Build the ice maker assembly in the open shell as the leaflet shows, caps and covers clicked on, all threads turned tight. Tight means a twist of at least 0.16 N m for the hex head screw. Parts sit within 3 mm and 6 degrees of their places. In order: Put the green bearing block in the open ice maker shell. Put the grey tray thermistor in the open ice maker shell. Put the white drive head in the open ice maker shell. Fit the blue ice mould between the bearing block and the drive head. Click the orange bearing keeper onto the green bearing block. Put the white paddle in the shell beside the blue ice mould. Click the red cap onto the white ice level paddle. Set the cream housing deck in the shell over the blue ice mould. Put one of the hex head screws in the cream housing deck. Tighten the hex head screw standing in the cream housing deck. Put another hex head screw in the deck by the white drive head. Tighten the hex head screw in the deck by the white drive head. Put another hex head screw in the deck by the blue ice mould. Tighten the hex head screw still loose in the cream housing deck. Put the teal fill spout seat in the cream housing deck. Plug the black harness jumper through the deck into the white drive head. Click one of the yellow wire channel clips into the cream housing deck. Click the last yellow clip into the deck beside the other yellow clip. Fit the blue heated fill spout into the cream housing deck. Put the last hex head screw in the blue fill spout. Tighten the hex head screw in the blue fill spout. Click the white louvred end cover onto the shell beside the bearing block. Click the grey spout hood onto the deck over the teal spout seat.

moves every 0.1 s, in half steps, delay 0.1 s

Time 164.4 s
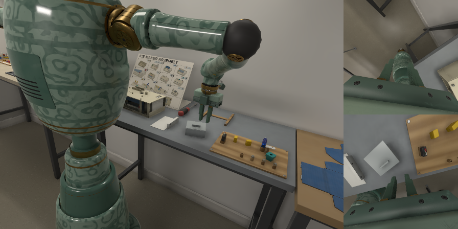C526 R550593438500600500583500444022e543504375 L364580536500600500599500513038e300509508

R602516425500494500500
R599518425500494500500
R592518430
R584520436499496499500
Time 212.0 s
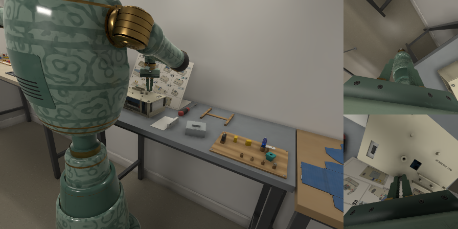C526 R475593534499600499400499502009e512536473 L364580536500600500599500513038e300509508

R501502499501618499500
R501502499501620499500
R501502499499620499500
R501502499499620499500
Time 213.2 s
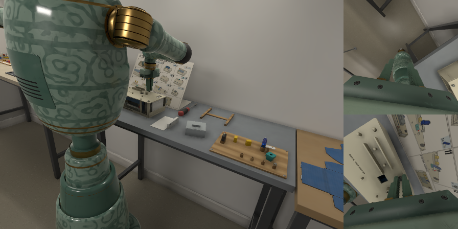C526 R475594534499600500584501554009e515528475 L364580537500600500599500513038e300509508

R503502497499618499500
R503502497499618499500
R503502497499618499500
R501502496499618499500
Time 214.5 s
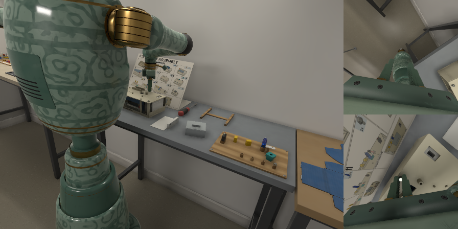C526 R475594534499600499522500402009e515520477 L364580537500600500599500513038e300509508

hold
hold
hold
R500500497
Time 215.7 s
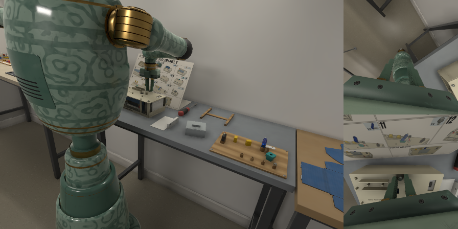C526 R475594534499600499600501497019e515526475 L364580537500600500599500513038e300509508

R500498500500378500500
R499498499500378500500
R499500499499380501500
R500500500500380503500
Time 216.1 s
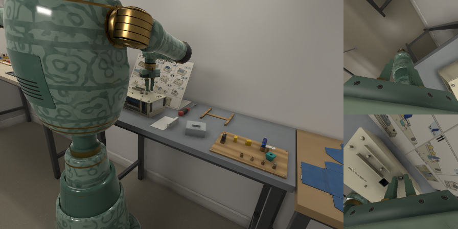C526 R475594534500600499574501567019e514530475 L364580537500600500599500513038e300509508

R500500500501380501500
R501498499501378501500
R500498497500378500500
R500498500500378500500
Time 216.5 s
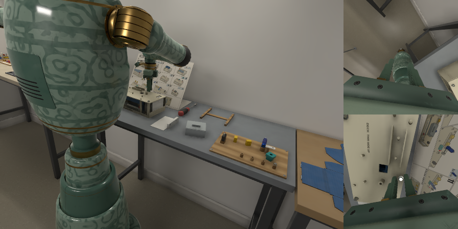C526 R475594534499600499486501599019e514533474 L364580537500600500599500513038e300509508

R500500500500380500500
R500500500500380500500
R499500499501378501500
R499498499500378503500
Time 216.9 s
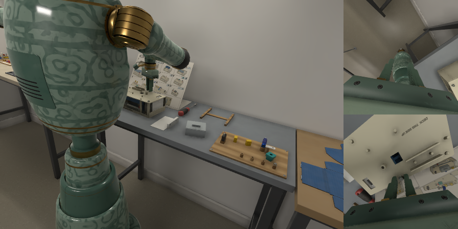C526 R475594534499600499415500553019e513536473 L364580537500600500599500513038e300509508

R501500499499378501500
R500498500500378500500
R500500500501378501500
R499498499501380501500
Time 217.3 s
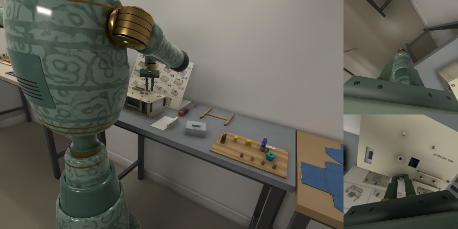C526 R475594534500600499402499479019e512538472 L364580537500600500599500513038e300509508

R500500500500406500481
R500498500500452500500
R499500499500486500500
hold
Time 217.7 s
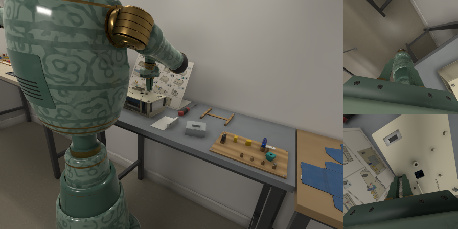C526 R475593534500600499427499432009e511539472 L364580537500600500599500513038e300509508

R499500499500526500500
R499500499500574500500
R500500500500608500500
R500500500500620500500
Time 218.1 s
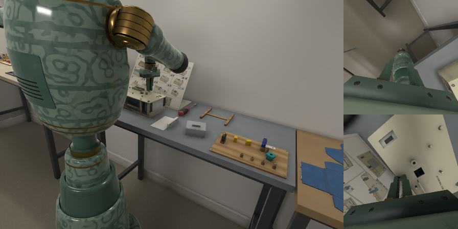C526 R475593534499600499405499469009e512538472 L364580536500600500599500513038e300509508

R500500500500620500500
R500500500500622497500
R500500500500622497500
R501500499500622497500
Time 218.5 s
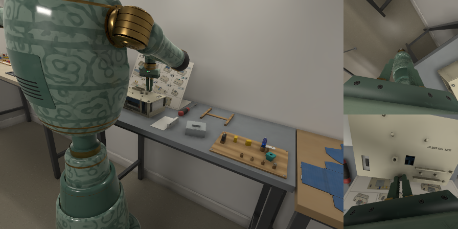C526 R475594534499600499410500544009e513536473 L364580536500600500599500513038e300509508

R501500499500620500500
R501500499500620500500
R501500499499622499500
R501500499499622499500
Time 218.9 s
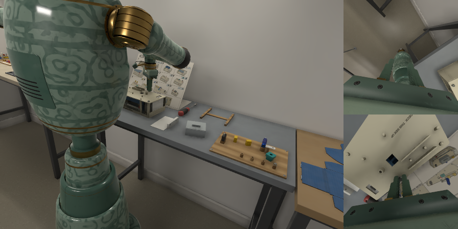C526 R475594534499600500475500597009e514533474 L364580537500600500599500513038e300509508

R503500497499622499500
R503500497499622499500
R503500497499622499500
R503500497499620499500
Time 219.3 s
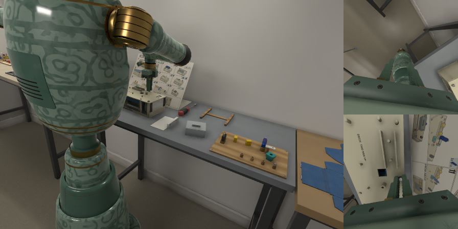C526 R475594534499600500567501574009e514530474 L364580537500600500599500513038e300509508

R503500497499620499500
R503500497499622499500
R503500497499622499500
R503500497499622499500
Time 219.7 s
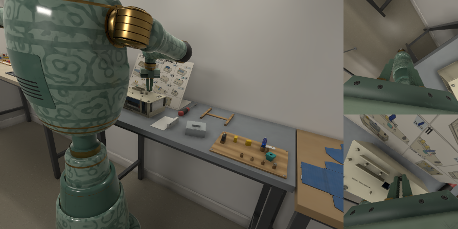C526 R475594535499600500600501507009e515526475 L364580537500600500599500513038e300509508

R501500496499622499500
R501500496500620497500
R501500496499620499500
R501500496499620499500
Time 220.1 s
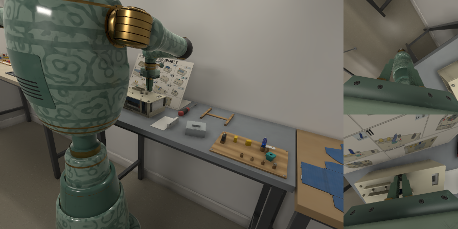C526 R475594534499600500561500421009e515523476 L364580537500600500599500513038e300509508

R501500496499596499500
R500500497499550499500
hold
hold
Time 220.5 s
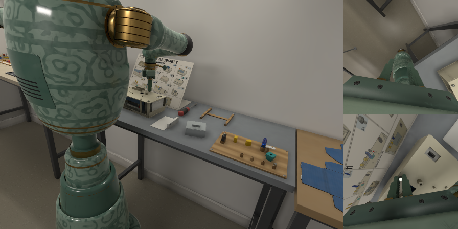C526 R475594534499600499522500402009e515521477 L364580537500600500599500513038e300509508

R500500497500500500510
hold
hold
hold
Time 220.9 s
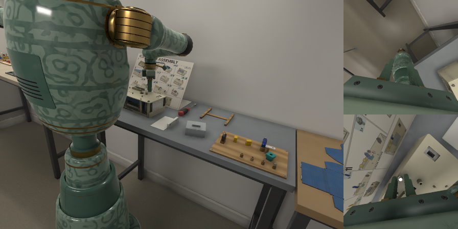C526 R475594534499600500522500402019e515521477 L364580537500600500599500513038e300509508

R500500500500490500500
R500500500500450500500
R500498500500408500500
R500498500499384501500
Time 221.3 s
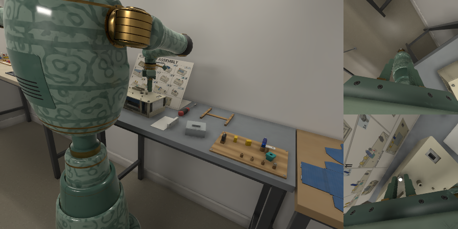C526 R475594534500600499544500410019e515522476 L364580537500600500599500513038e300509508

R500500500499380501500
R499500499500380500500
R500500497500378500500
R500500497499378501500
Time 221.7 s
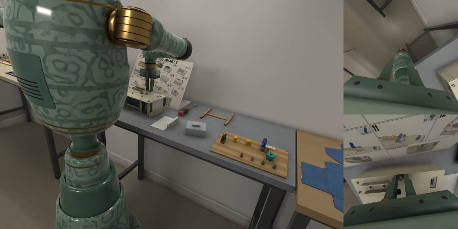C526 R475594534500600499597500475019e515526476 L364580537500600500599500513038e300509508

R500500500499378501500
R500498500501378501500
R500498500501380501500
R500498500500380500500
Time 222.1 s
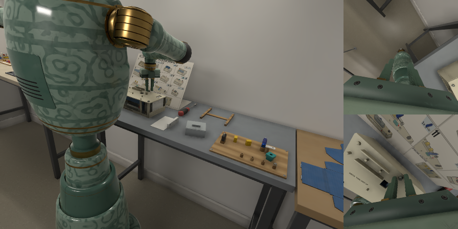C526 R475594534499600499574501567019e514530474 L364580537500600500599500513038e300509508

R500500500500378500500
R499500499499378501500
R500500497499378501500
R500500500501380501500
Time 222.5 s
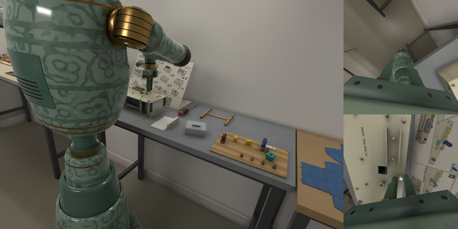C526 R475594534499600499508501600019e513533474 L364580537500600500599500513038e300509508

R500500500501378501500
R500500500500378500500
R499498499500378500500
R499498499501380501500
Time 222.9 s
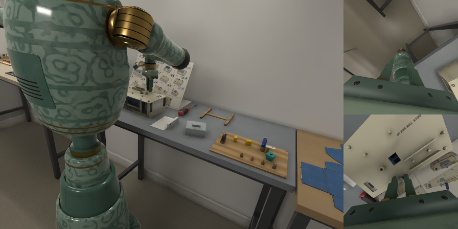C526 R475594534500600499428500570019e513536473 L364580537500600500599500513038e300509508

R499500499500380503500
R500500500499378501500
R500500500500378500500
R500498500501380501500
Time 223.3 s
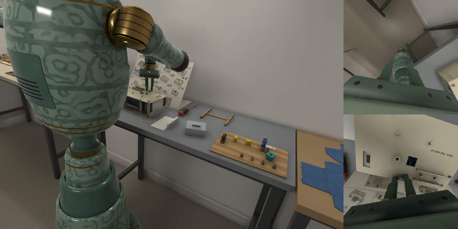C526 R475594534499600499401499490019e511538472 L364580537500600500599500513038e300509508

R501498499501386501481
R501500499500426500500
hold
hold
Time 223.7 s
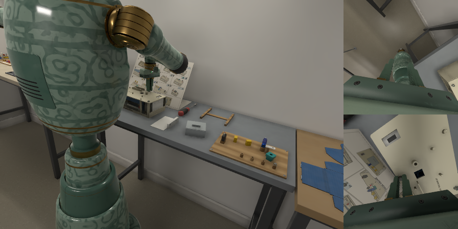C526 R475594534500600499427499432009e511539472 L364580536500600500599500513038e300509508

R499500499500508500500
R499500499500548500500
R499500499500594500500
R500500500500618500500
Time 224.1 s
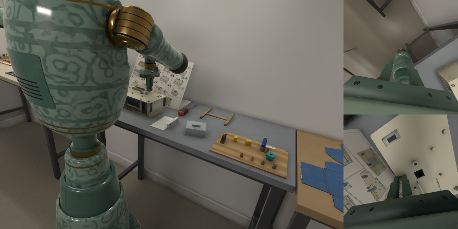C526 R475594534500600499414499450009e512539472 L364580537500600500599500513038e300509508

R500500500500620500500
R500500500500620497500
R500500500500622497500
R501500499500622497500
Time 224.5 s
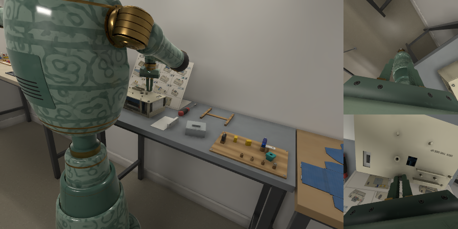C526 R475594534499600499406500533009e512536473 L364580536500600500599500513038e300509508

R501500499501622499500
R501500499501622499500
R501500499499622499500
R501500499499622499500
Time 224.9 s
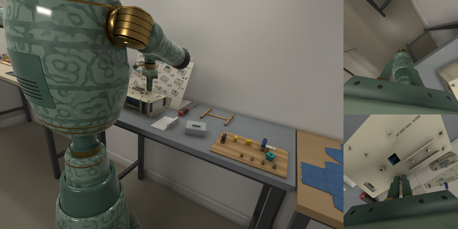C526 R475594534499600500465500594009e513534474 L364580537500600500599500513038e300509508

R501500499499620499500
R501500499501620499500
R501500499499622499500
R503500497499622499500
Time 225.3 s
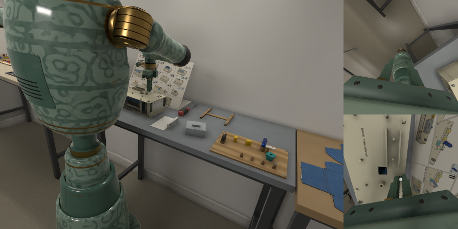C526 R475594534499600500549500587009e514531474 L364580537500600500599500513038e300509508

R503500497499622499500
R503500497500622497500
R503500497500622497500
R503500497499620499500
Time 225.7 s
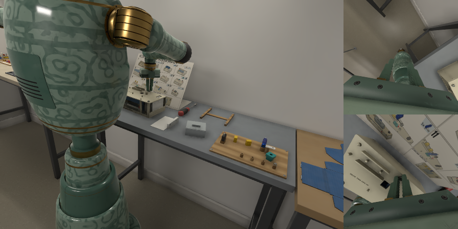C526 R475594534499600500598501518009e514527475 L364580537500600500599500513038e300509508

R503500497500620500500
R503500497500622497500
R503500497500622497500
R503500497499622499500
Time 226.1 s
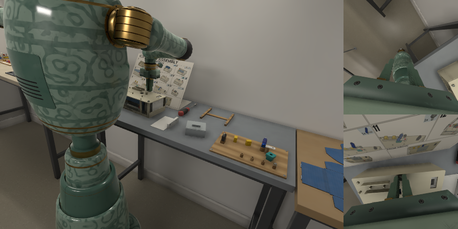C526 R475594534499600500570500428009e515524476 L364580537500600500599500513038e300509508

R503500497500612500500
R501500499499572499500
R501500499499530499500
hold
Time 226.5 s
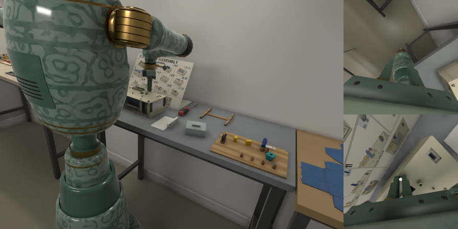C526 R475594534499600499523499403009e515521477 L364580537500600500599500513038e300509508

hold
R501500499500498500510
hold
hold
